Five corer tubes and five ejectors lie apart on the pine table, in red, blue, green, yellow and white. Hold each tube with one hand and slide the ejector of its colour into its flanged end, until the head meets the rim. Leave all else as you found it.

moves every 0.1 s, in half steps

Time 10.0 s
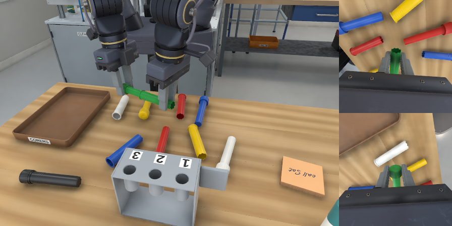C535 R469581394509599495554500584026e434470448 L497581375492600505445500417022e546490429

R551498470
R541498477
R529498484
R519498490
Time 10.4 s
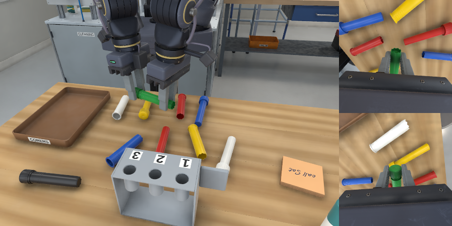C535 R477581389508599495555500584026e440474445 L497581376492600505445500417022e546490429

R510498496
hold
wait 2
R501498501499500499520
hold
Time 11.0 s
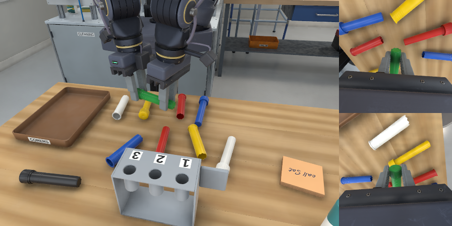C535 R478581388509599494555500584026e441475445 L497581376492600505445500417022e546490429

hold
hold
hold
hold
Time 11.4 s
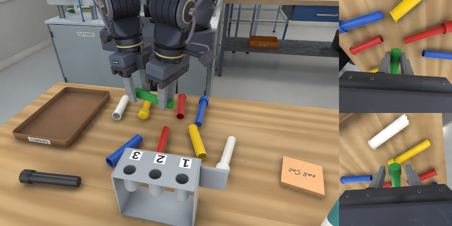C535 R479581388509599494554500584046e441475445 L496581376491599505445500417022e546490429

R493496504
R483492511
R473490518501504501500 L507498502500506500500
R470490521504510501500 L521498502500516500500
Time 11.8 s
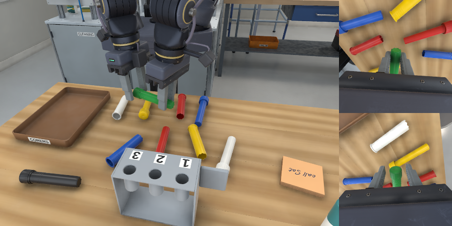C535 R475580390509599494555500583046e439473446 L497581376491599506443500418022e546490429

R480494514508522500500 L547498499500532500500
R499502501517540500500 L575498497501552499500e548516504
R511508492523556503500 L599498496501568499500
R517512486527562508500 L609500495501572499500
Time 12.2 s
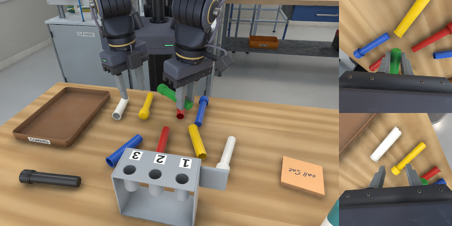C535 R474580390507600503575492565046e441475445 L511581375494599509419500442021e555492430

R519512485528568509500 L612500495501576501500
R519512485528568512500 L610504493503578503500
R517512486525564515500 L593518496503568500500
R516512488525564517500 L575534497503554500500
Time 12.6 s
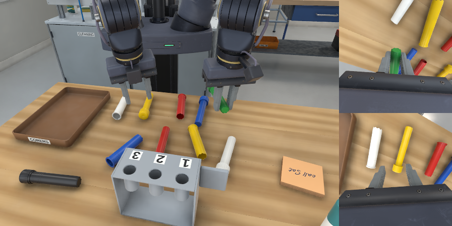C535 R478583386504598520598491520046e450487438 L534582374499599512400500492021e566496433

R513510490518552516500 L544548499503532500500
R509506494514536512500 L521554502501516499500
R504502499507520507500 L504546501
L499532501
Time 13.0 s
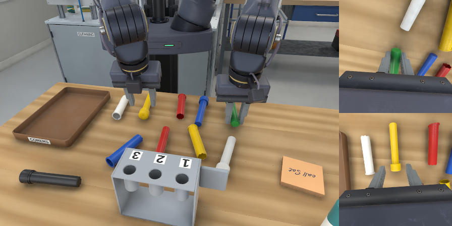C535 R480585385503595530600500491046e454497435 L540593373501599513400500507022e568502431

L497516503499500501521
hold
hold
hold
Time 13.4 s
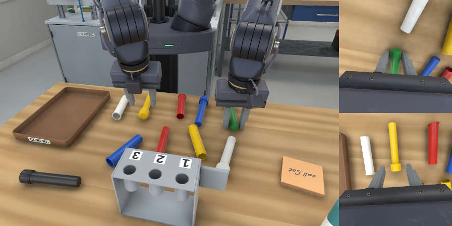C535 R481585385503595530600500490046e455497435 L540595373501599513400500507037e568504431

hold
hold
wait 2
L499486501
L499470501
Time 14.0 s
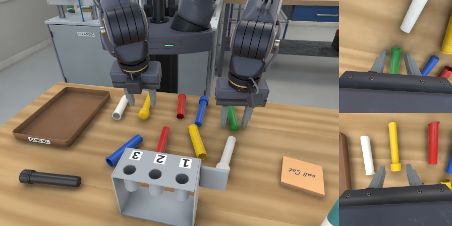C535 R480585385503595530600500490046e455497435 L540594373501599513400500507043e568503431

L493454496499498499500
L485450490497496500500
L468464470493492498500
L450482451487488498500
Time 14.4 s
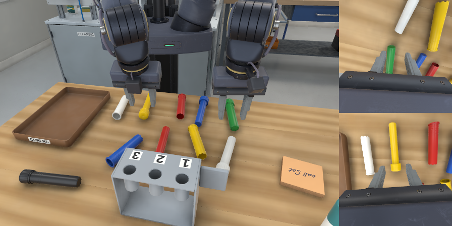C535 R480585385503595530600500490046e454497435 L535586368501600509400501503043e566499431

R499500501 L435496438484484498500
L431498431483482500500
L432498432484484498500
L436498437484484498500
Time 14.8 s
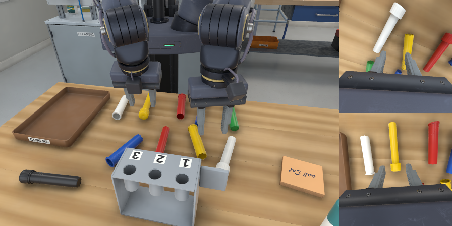C535 R480585385503595530600500491046e455497435 L521585354501600499400501491043e552504425

L453498454487488501500
L469498471490494501500
L486498488
L493498498499498499500
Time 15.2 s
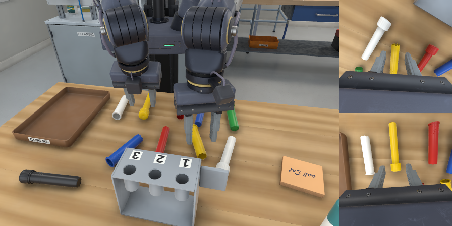C535 R480585385503595530600500490046e455497435 L516586348501600493401500486043e544508423

hold
hold
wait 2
L501498501
L503498503
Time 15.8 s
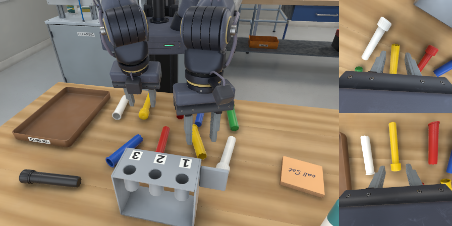C535 R480585385503595530600500490046e455497435 L516585348501600493401500486043e543508423

hold
hold
hold
R499514501 L497514503
R499530501 L499530504
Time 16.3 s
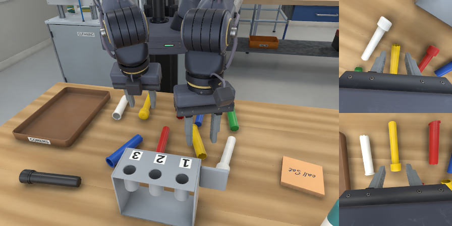C535 R480587385503595530600500490046e455498435 L516588348501600494401500486043e544509423

R499540501 L499540504
R499536501 L499536504
R500528503 L499528504e501528496
R500518503 L500518503e503524497
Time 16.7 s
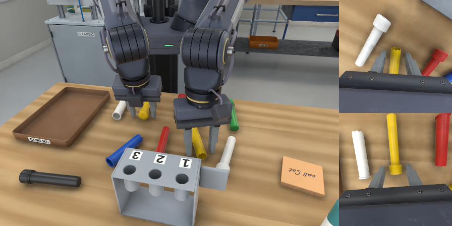C535 R480594384503595530600500491046e455502433 L516595348501600494401500486043e544513422

R499508501 L500508503e499514499
Le494504500
hold
R500498503500500500460 L499498501500500500460
